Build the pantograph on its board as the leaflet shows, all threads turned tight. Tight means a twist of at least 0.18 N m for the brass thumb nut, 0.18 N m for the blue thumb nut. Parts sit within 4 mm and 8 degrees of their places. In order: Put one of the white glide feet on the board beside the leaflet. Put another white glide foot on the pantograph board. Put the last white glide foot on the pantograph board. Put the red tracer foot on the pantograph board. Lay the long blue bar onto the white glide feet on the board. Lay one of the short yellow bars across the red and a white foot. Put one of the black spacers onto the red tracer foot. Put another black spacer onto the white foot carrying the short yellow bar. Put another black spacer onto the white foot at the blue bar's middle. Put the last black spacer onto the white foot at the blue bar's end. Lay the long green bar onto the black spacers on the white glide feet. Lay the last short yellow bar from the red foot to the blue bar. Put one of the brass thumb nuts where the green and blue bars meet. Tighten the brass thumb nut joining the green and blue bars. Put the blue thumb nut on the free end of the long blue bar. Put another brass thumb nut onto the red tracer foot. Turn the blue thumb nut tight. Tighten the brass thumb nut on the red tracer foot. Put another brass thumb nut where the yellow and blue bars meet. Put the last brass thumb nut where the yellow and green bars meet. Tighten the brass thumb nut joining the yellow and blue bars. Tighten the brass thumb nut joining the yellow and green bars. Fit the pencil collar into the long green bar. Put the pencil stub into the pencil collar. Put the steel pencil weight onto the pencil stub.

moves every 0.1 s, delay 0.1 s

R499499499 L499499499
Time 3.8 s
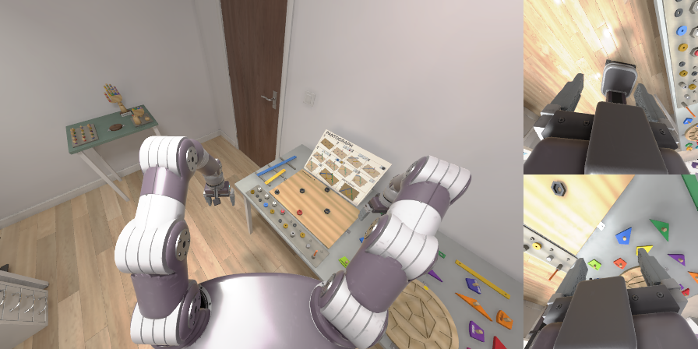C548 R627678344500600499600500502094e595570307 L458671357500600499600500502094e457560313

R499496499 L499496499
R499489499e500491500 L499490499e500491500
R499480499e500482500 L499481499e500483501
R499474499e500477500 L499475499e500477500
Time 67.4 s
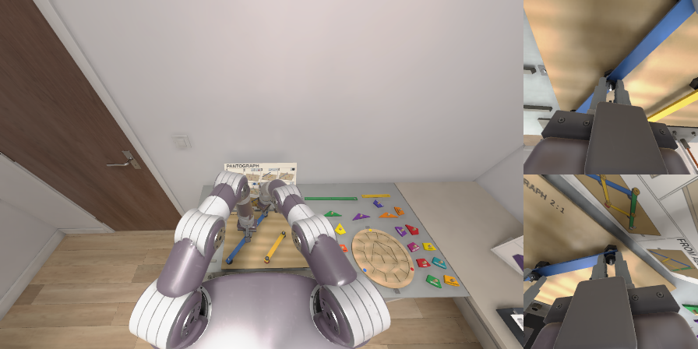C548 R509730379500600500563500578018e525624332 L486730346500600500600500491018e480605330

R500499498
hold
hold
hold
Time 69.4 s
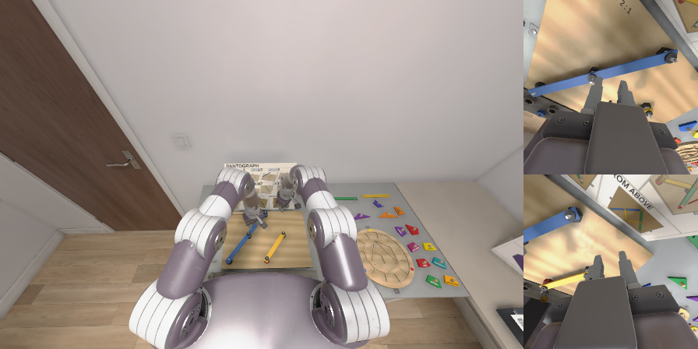C548 R537715378499600500571500571030e540603335 L493721355499600500585501553030e483599328

R557488495500506499500 L515498516501465499500
R558490495500506499500 L516498517501465500500
R557492495500506499500 L516500517500465500500
R557493496499506499500 L516500517500464499500
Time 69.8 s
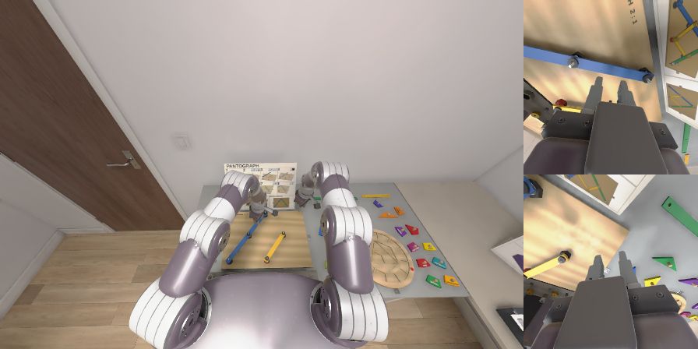C548 R560711376499600501576500565030e555597334 L500721362499600500549500587030e486603328

R556494497500505499500 L514501516501465499500
R546495496500504500500 L511501513501472500500
R533497496500503500500 L507502508501480500500
R518498498500502499500 L503501504501489499500
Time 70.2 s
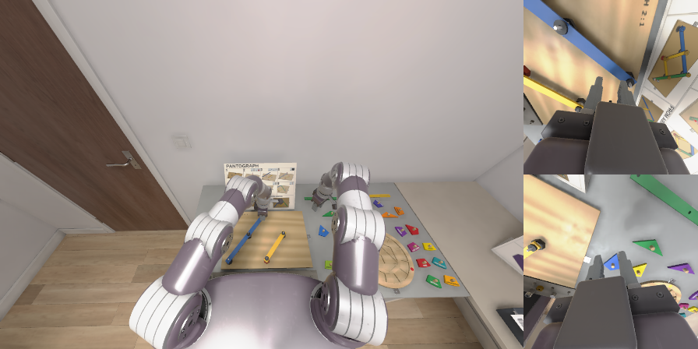C548 R580709375499600500580501559030e569597332 L505722368499600500506500600030e488609328

hold
hold
L499499499500500500500
hold
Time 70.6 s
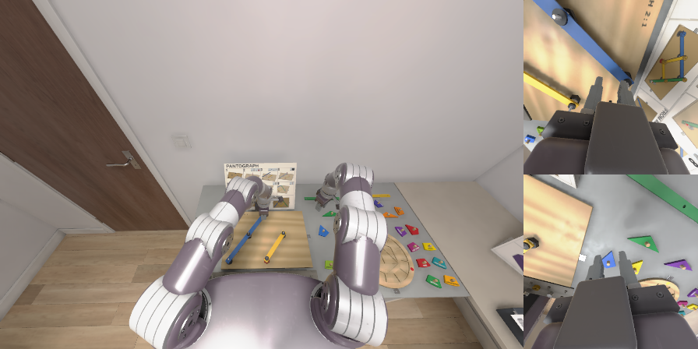C548 R584709375500600500581500558030e572597331 L506722369500600500500500600030e488610328

hold
hold
hold
R498498499 L498498499
hold
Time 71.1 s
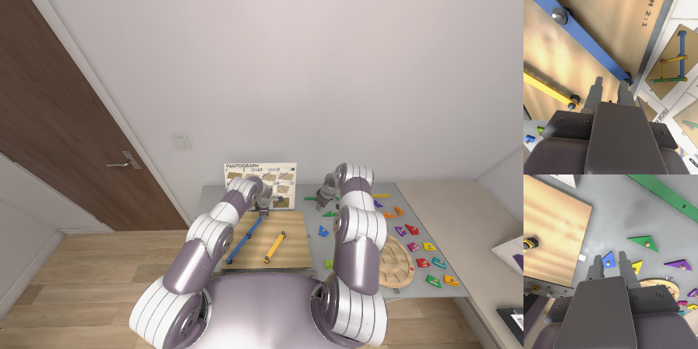C548 R584709375500600500581500558030e571597331 L506722369500600500500500600030e488611328

R498498499
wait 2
R499499499
B501498500
B503493500
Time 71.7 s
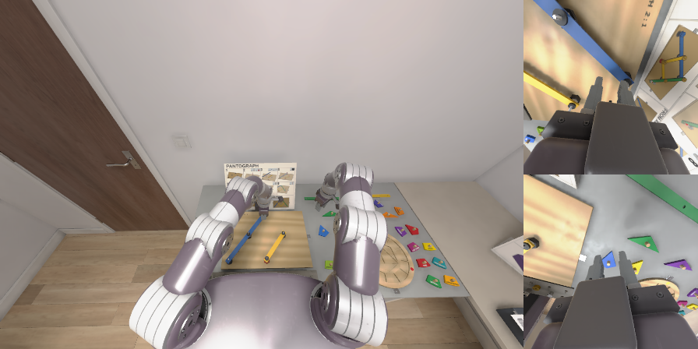C548 R583709375500600500581500558030e571597331 L506722369500600500500500600030e488610328

B506484500
B509475500
B511467500
B514460500
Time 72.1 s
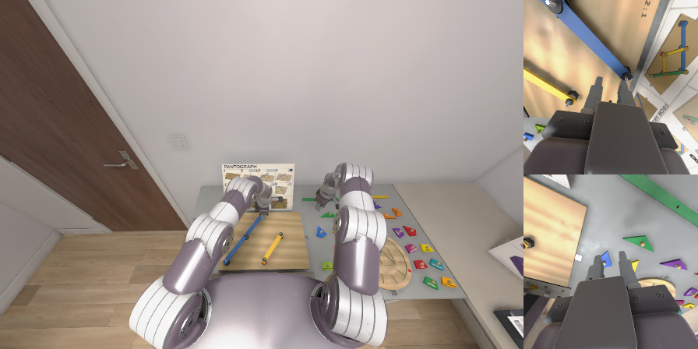C548 R584708375500600501581499558030e573597332 L507722370500600500500500600030e490611329

B517453499
B519446499
B521441500
B522437500
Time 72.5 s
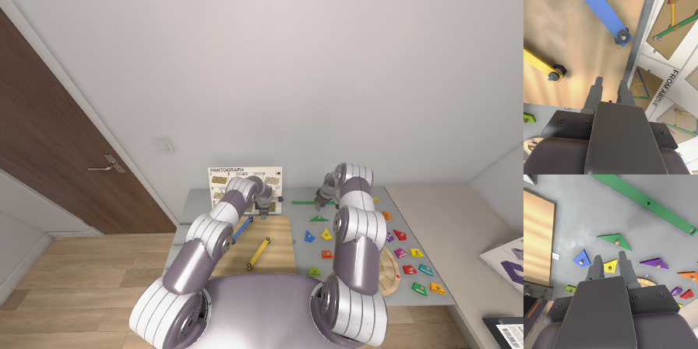C548 R584709375500600500581500558030e572597332 L506722370500600500500500600030e489611329

B524434500
B524432499
B525431499
B524431499
